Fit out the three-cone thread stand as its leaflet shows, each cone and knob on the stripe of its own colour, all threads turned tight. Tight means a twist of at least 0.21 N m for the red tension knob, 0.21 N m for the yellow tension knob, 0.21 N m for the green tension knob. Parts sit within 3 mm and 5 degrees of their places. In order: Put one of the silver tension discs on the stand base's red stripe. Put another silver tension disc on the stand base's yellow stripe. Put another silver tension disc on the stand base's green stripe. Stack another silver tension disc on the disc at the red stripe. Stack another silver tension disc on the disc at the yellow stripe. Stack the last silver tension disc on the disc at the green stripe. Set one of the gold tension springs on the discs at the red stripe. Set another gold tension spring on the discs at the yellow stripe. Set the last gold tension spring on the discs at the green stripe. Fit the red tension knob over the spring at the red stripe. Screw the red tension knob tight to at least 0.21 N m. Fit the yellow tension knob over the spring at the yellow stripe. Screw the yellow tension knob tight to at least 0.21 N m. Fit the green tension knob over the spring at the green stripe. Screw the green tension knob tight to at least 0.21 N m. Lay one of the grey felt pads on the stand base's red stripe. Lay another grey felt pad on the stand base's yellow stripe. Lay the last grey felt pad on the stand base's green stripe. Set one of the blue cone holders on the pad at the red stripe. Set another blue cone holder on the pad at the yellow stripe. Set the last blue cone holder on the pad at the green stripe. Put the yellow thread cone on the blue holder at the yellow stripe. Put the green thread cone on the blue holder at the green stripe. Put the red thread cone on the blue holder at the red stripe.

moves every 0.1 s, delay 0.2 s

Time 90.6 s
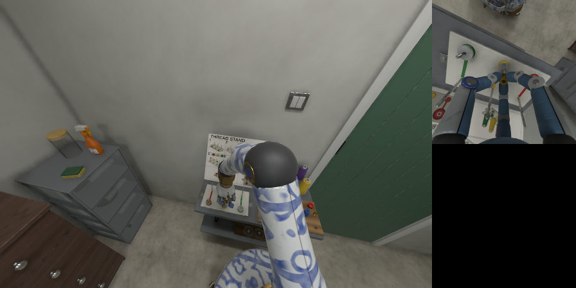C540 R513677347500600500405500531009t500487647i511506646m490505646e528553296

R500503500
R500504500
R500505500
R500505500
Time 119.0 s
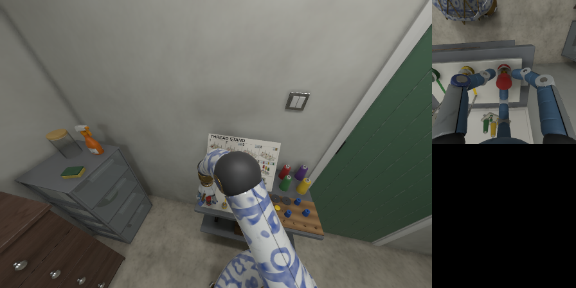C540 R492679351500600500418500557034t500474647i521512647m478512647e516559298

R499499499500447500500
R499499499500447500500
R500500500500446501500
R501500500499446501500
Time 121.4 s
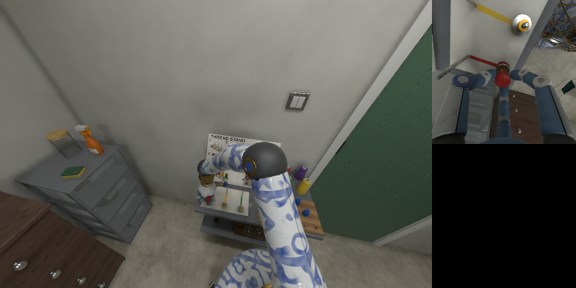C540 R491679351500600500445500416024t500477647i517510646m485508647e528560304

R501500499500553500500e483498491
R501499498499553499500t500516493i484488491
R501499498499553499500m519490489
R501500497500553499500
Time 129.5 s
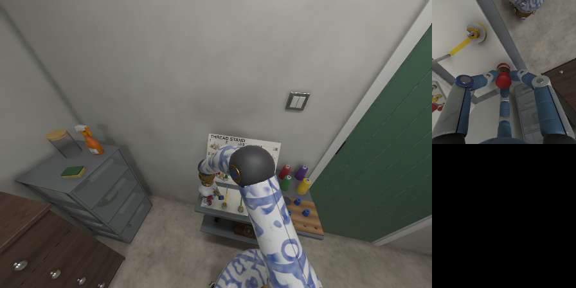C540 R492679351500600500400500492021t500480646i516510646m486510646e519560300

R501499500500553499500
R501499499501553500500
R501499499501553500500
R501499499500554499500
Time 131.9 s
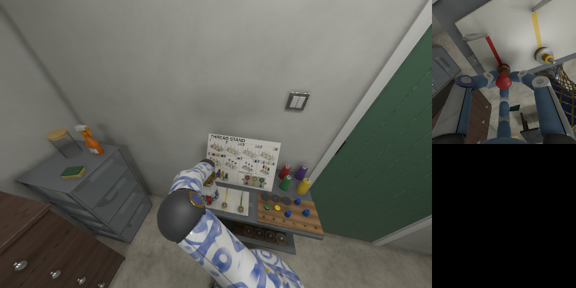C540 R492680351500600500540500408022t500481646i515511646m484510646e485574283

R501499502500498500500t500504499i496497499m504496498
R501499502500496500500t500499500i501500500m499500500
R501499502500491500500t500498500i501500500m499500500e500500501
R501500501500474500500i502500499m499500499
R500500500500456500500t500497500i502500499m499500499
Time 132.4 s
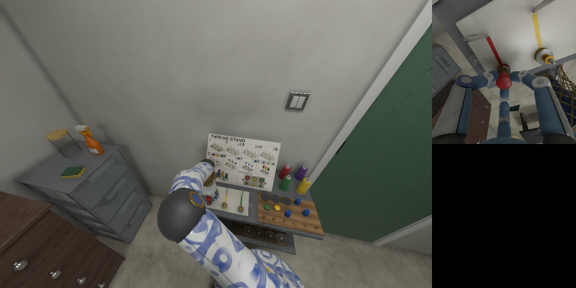C540 R492679351500600500543500410025t500480646i516513647m482512647e485574283

R501500500500447500500t500497500i503501499m499501499
R501500499499446500500
R500500500499446501500m500501500e514490507
R500500500500446501500t500499500i502500501m499501500
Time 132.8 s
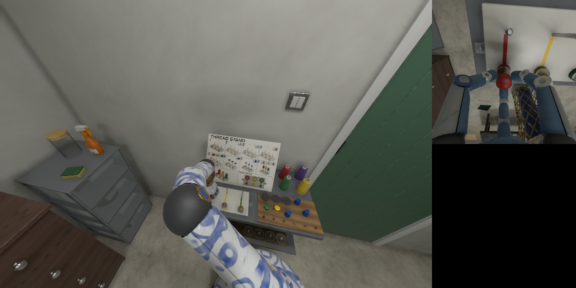C540 R492680352500600500589500454030t500477646i518513645m479512646e491569286

R501500499500446500500t500499500
R500499500500446500500t500499500i502499501m499500500
R500499500499447501500t500499500m499500500
R500499500499447501500
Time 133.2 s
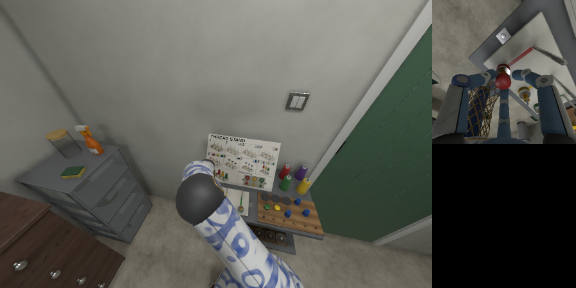C540 R492680351500600501594500533033t500476646i521513646m479513646e497565289

R500500500500446500500e513495507
R500500500500446500500
R499500499499447500500
R500499500499447501500
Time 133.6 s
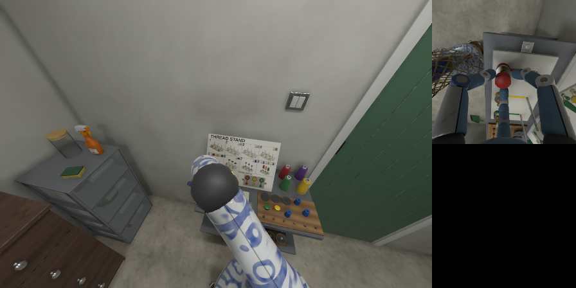C540 R492680351500600500542499591034t500475646i521513646m478513646e504562292

R500499500500446501500
R500500499500446501500
R500500499500447500500e512498507
R500500500499447500500
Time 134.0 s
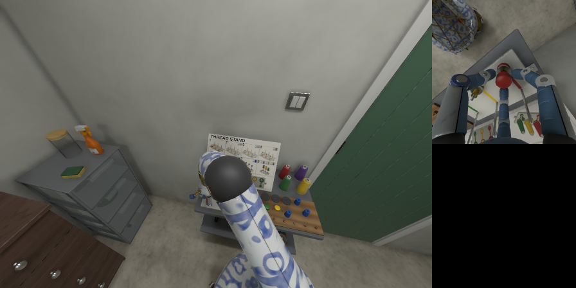C540 R492679352500600501463499593034t500475646i521513646m478513646e511560296

R499500500499446500500
R500500500500446501500
R500499500500447501500
R500499500500447500500
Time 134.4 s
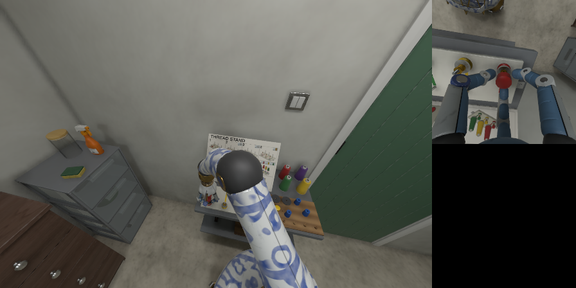C540 R492680351500600500407500538034t500475646i521513646m478513646e517560299

R500500500500446500500e512501507
R500500499500446501500
R500500499500447501500
R500500500500447500500
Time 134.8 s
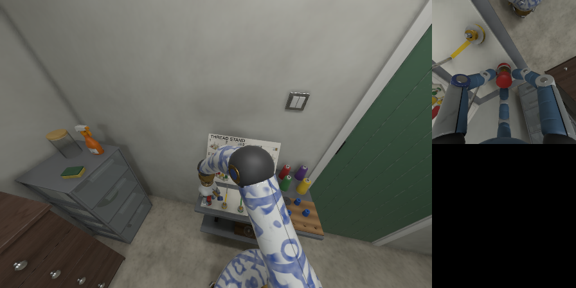C540 R492680352500600500409500459034t500475646i521513646m478513646e524560303

R500500500500447500500
R500499500500446500500
R500499500500446501500e514504507
R500500500499450501500
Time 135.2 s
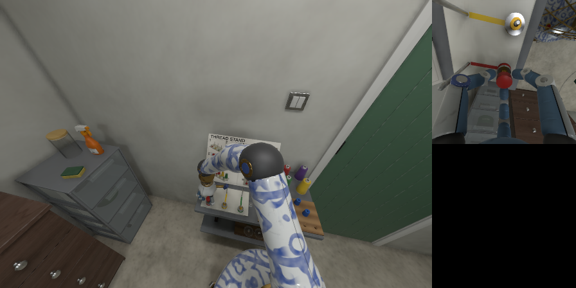C540 R492680351500600500466501406034t500475646i521512646m478513646e531561306

R500500499500469500500
R500499500500489500500
hold
R500500500
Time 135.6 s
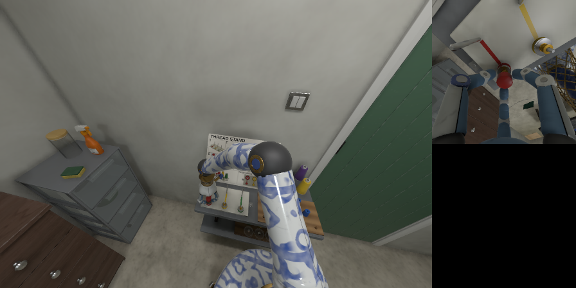C540 R492679351500600500523500403034t500475646i521513646m478513646e534562308

Rt500502500i498499500m502499500
R500500500500501500500t500504500i496498500m504498500
R500500500500503500500t500504500
R500500500500506500500t500504500i496497500m504498500
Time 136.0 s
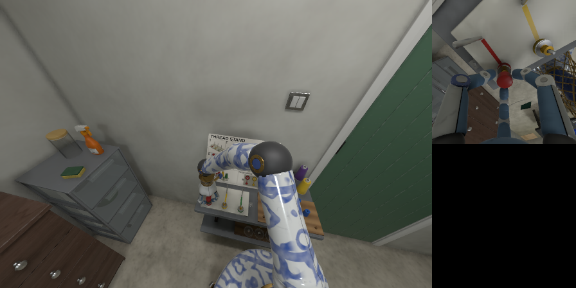C540 R492679351500600500523500403032t500476646i521512647m479512646e534562308

R500500500500511500500t500504500i501500500m504498500
R500500500500527500500t500504500i501500500m504497500
R500500500500544500500t500502499i495498498m502498498
R501500499500552499500t500506497i487494495m508495496
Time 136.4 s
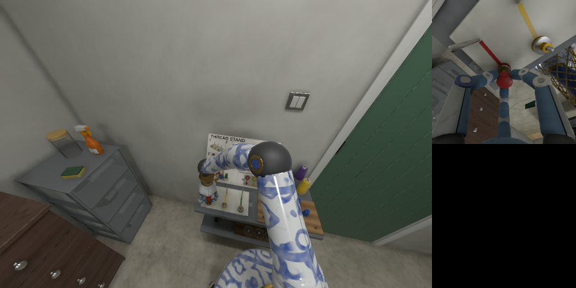C540 R492679352500600500509500400026t500480647i520511647m483511647e532562307

R501500499500554499500t500511494i480490490m514492492
R501499500500554499500t500515493i480489489m517491491
R501499500500553499500e482497491
R500499499500553499500
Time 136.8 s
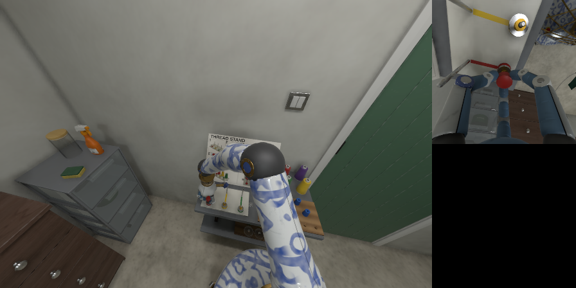C540 R492680352500600500437500423022t500481646i517510646m484508646e526560304

R500499499500553500500i481488489m517493490
R500499499500554500500i482488489
R500499499500554499500
R500499499500553499500
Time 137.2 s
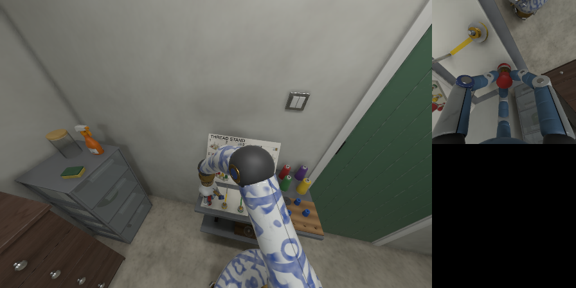C540 R492680352499600500400499491021t500481646i517510646m484508646e519560301

R500499499500553499500
R500499499500553499500m517494491
R499499499501553500500e482502490
R499499500501554500500
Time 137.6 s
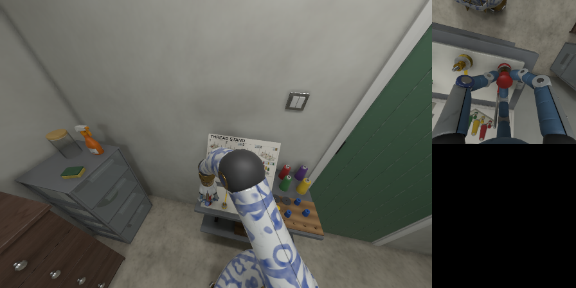C540 R492680351500600500425500566021t500481646i518509646m485508645e513560298

R499499500500554499500
R499499500500553499500
R499499501501553500500
R499499501501553500500
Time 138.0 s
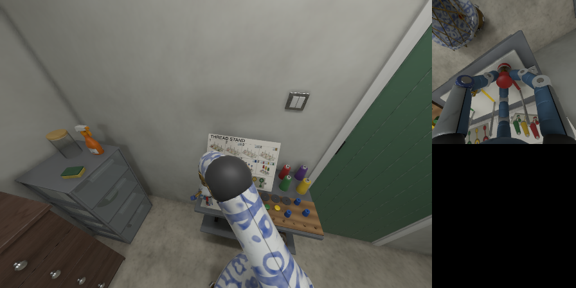C540 R492680351500600500495500600021t500481646i518509646m485508645e506562294

R499499501500553499500
R499499502500554499500e482508490
R500499502501554500500
R500498502501553500500
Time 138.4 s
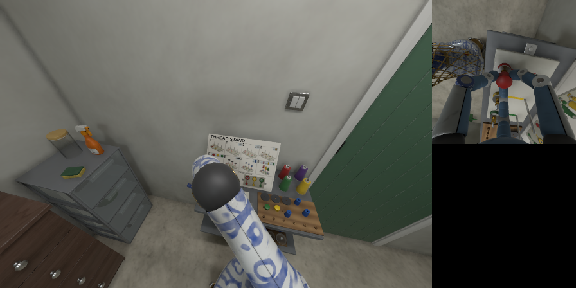C540 R492680351500600499568500573021t500481646i517509646m485508645e499564290

R500499502501553499500
R501499503501554499500
R501498503501554499500e483511492
R501498503500553499500
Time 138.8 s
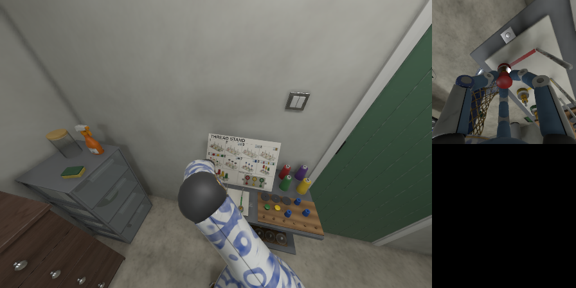C540 R491680351500600500600500502021t500481646i517510646m484508646e493567287

R502498502500553500500t500514493i483487490m518494491
R502498502501554500500
R503498502501550499500e486512493
R503498502500531499500
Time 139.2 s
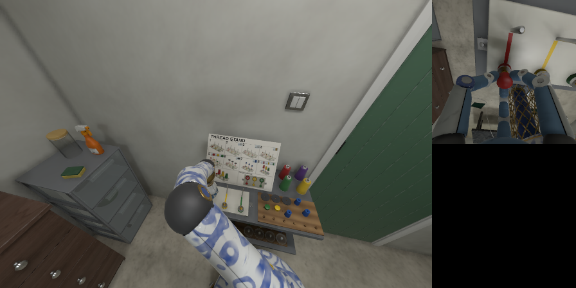C540 R491680351499600500571500429022t500482646i517510646m484509646e487572284

hold
R503498502500502500500
hold
hold
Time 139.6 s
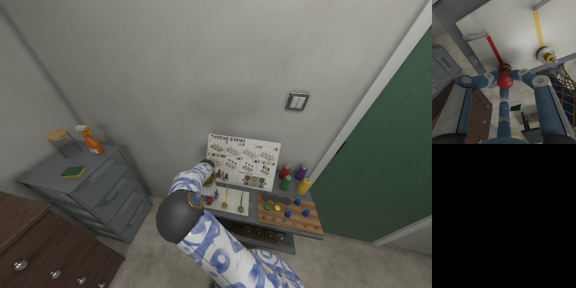C540 R491680351499600500539500408022t500482646i518510647m484510646e485575283

R504499501t500510495i486489492m514495493
R504499501501498499500t500503499i495496498m505498498
R504499501500496499500t500499500i501500500m499500500
R504499501500491500500t500499500i501501500m499501500
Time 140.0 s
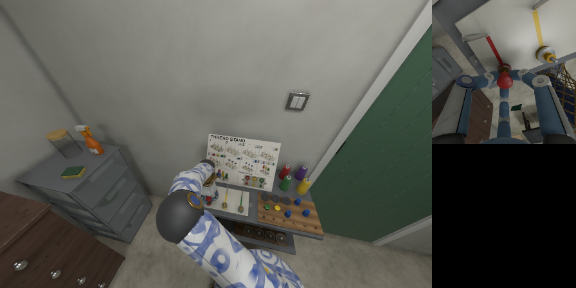C540 R491680351500600500539500408022t500482646i518510647m484510646e485575282

R503500500500473500500t500499500i502501500m499501500
R502500499500455500500t500498500i503501500m501501499
R502500500500447500500t500497500i504502500m500503499
R501500500499446500500t500497499e513491507
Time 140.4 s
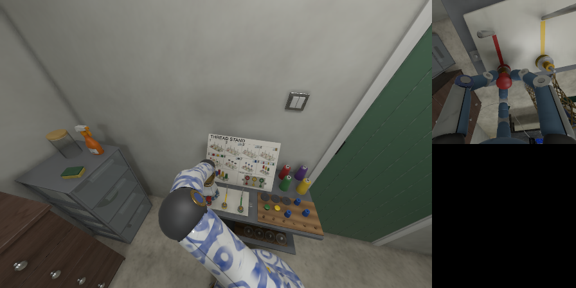C540 R492680351500600501570501429028t500479646i519511647m480511647e488572284

R500500499499446500500t500497499
R500500499500446500500
R500500500500446500500
R500500500500446500500t500500501m499500501
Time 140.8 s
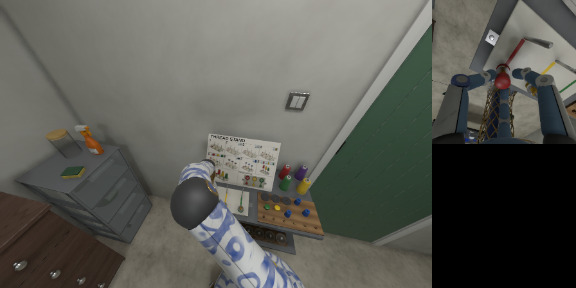C540 R492680351500600500600500502033t500475645i522513647m480513646e494567287

R500500500499447501500t500500501
R500499500499447501500m499500501e514493507
R500499500500446501500m499500500
R500500499500446500500t500499500
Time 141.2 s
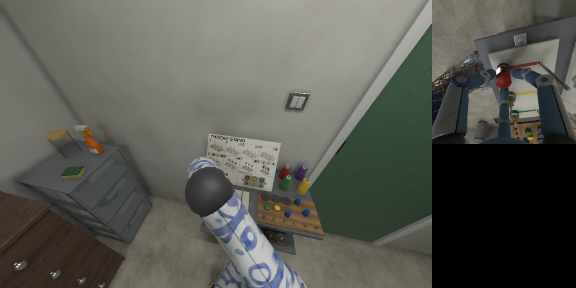C540 R492680351500600500568500573034t500475646i522513647m479513647e500564291

R500500500500447500500
R499499500499447500500
R500499500499446500500
R500500500499446501500
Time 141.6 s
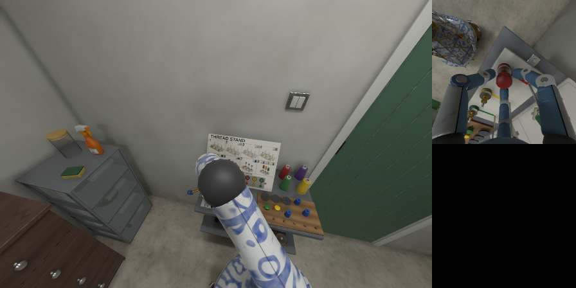C540 R492680351500600500494500600035t500474646i522513647m478513647e507561294

R500500500500447501500e514497507
R500499500500447501500
R500500499500446500500
R500500500500446500500
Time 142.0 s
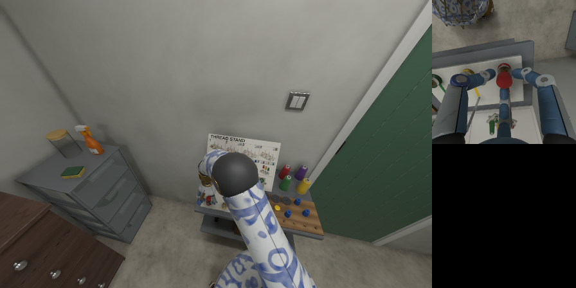C540 R492680351500600500424500565035t500474646i522513647m478513647e514560298

R500500499499447500500
R500499500499447501500
R500500500500447501500e513500507
R500500500500447501500
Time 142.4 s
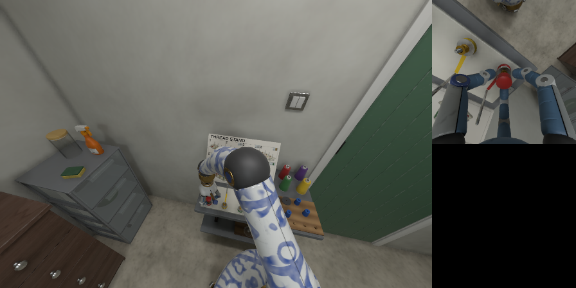C540 R492680351500600500400500490035t500474646i522513647m478513647e521560301

R499500499500446500500
R500500500500446500500
R500499500500447501500
R500499500500447501500
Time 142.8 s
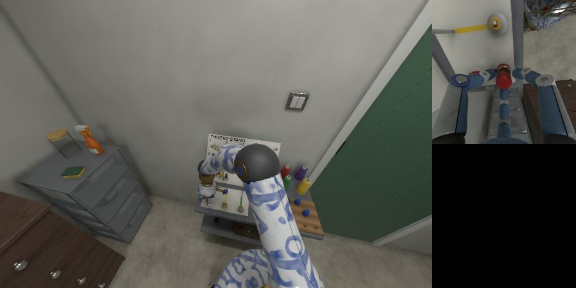C540 R492680351500600500438500421035t500474646i522513647m478513647e526561304

R501500499500446500500
R500500499500450500500e512504506
R500500500500469501500
hold
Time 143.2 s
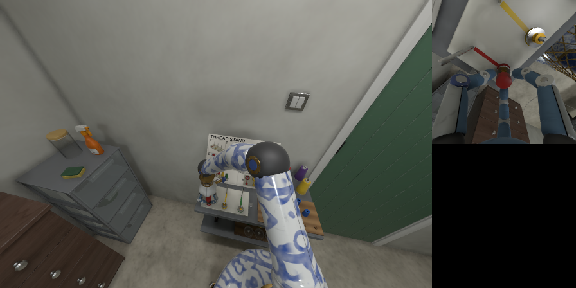C540 R492680351500600500512500401035t500474646i522513647m478513647e533562308

R500500500500499500500
hold
Rt500502500i497499500m502498500
R500499500500501500500t500504500i495498500m504497500
